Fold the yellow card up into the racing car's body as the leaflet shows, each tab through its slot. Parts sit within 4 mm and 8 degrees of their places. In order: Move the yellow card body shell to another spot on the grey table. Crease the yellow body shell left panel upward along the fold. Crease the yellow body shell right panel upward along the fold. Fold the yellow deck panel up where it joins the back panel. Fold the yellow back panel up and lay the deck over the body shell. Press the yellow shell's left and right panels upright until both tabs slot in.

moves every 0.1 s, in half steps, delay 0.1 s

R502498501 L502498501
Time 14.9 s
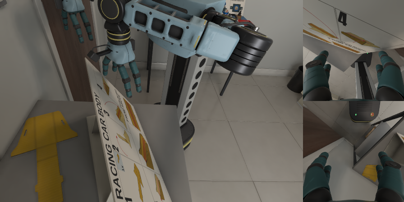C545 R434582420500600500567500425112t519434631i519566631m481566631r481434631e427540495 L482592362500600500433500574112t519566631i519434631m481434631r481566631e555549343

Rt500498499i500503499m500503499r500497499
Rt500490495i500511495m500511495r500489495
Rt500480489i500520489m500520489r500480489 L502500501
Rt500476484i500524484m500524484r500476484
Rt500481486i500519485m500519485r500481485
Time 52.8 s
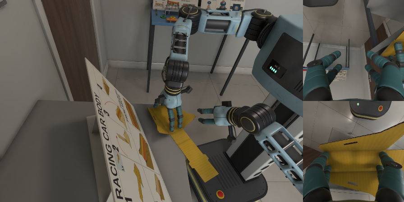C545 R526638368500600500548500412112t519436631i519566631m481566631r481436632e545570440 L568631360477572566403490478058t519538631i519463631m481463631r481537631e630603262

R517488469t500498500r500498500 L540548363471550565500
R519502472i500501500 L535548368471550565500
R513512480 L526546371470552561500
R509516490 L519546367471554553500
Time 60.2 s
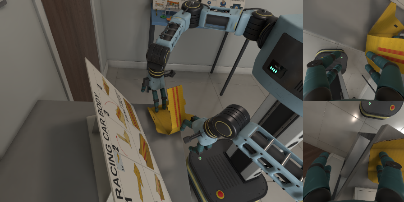C545 R512639392499600501547501412112t518434631i519567631m481567631r481434631e550570457 L545632341488593535460463584058t518537631i519463631m481463631r481537631e607592270

Ri500497502m500496502 L469436509512532482500
L461438518509522486500
Rm500496501 L459444525506510491500t501500501
Ri500497501 L465470529508492500500
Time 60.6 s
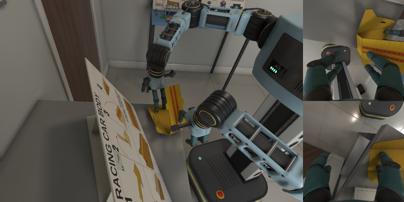C545 R512639392499600501547501412112t518434631i519567631m481567631r481434631e550570457 L539622343502591541469461587059t518538631i519463631m481463631r481537631e599587276

L470496532513480507500
Rm500495501 L478522532517472516500
L485532531515470524500
R504502501 L490536526512474529500
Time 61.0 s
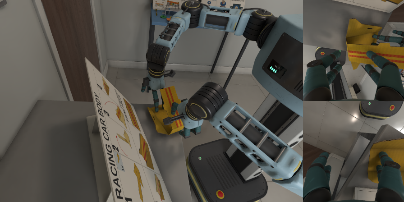C545 R512639392499600501547501412112t518434631i519566631m481566631r481434631e550570457 L534623349490587547461453579058t519537632i519463631m481463631r481537631e599590277

R502496500 L495532521510482529500
R501486502i500497501 L499526514508490520500t499499499
R498476508502502500500 L500516510
R488466534493508496500m500499501 L501510506
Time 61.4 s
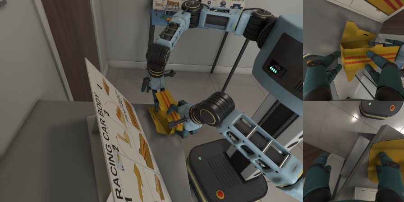C545 R512638392499600502547502412112t518434631i519565632m481563632r481434631e550569457 L533628352475583550461444574058t519537631i519463631m481463631r481537631e604594275

R476460560482518490500i500501500m500502500 L501506506
R475462574470542477500i500502499m500503499 L501508504
R480466569463566465500m500503499e531498552 L499508506
R490474553461582456500 L499510504t500501500
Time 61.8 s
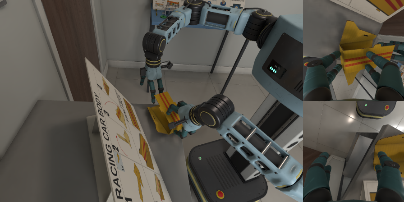C545 R508631403509599487527485405112t518434631i519565632m481565631r481434631e555569467 L532629353475583550461444573057t518537631i519463631m481463631r481537631e603595276

R494480536462588452500 L500512502498500500500
R500490510469588439500 L502510500491500496500
R505498487476586427500 L501506502483500492500t501500501
R509506459479584415500 L501502502478500489500
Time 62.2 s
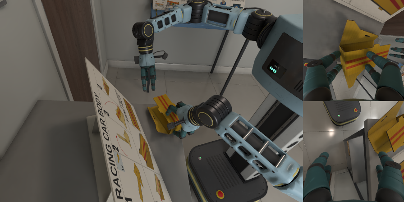C545 R508629406524589462476467409112t518434631i519566631m481566631r481434631e557571470 L532631353476584548460446575058t518537631i519463631m481463631r481537631e602595277

R516510440480584411500 L500502500478500489500
R525514428480582409500e491536477 L502502500481500492500
R534516424481578413500 L502500499485500492500
R539518419487556440500 Lt499499499
